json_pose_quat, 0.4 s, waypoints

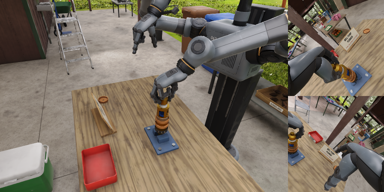R 523 -131 339, 0 0 -100, 100 0 0, 71, tips 17 -13 122, 29 105 124, 6 44 75, -13 40 67. L 582 100 223, 0 1 -100, -91 42 1, 23, tips 16 -27 123, 25 -66 125, 6 -67 124, -14 -42 57. Base. Camera 947 520 625, -44 -68 -58, -84 54 1
{"right": {"position": [0.523, -0.131, 0.339], "rotation": [0.001, -0.707, -0.707, 0.000], "gripper": 0.071, "thumb": [0.017, -0.013, 0.122], "index": [0.029, 0.105, 0.124], "middle": [0.006, 0.044, 0.075], "ring": [-0.013, 0.040, 0.067]}, "left": {"position": [0.582, 0.100, 0.223], "rotation": [0.002, -0.540, 0.842, 0.004], "gripper": 0.023, "thumb": [0.016, -0.027, 0.123], "index": [0.025, -0.066, 0.125], "middle": [0.006, -0.067, 0.124], "ring": [-0.014, -0.042, 0.057]}, "base": [0.000, 0.000, 0.000]}

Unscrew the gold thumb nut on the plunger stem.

{"right": {"position": [0.523, -0.130, 0.339], "rotation": [0.000, -0.707, -0.707, 0.000], "index": [0.029, 0.105, 0.123], "middle": [0.006, 0.043, 0.075]}, "left": {"position": [0.583, 0.100, 0.225], "rotation": [0.000, -0.820, 0.573, 0.002], "gripper": 0.008, "thumb": [0.017, -0.038, 0.120], "index": [0.024, -0.059, 0.123], "middle": [0.006, -0.060, 0.122], "ring": [-0.013, -0.042, 0.056]}}
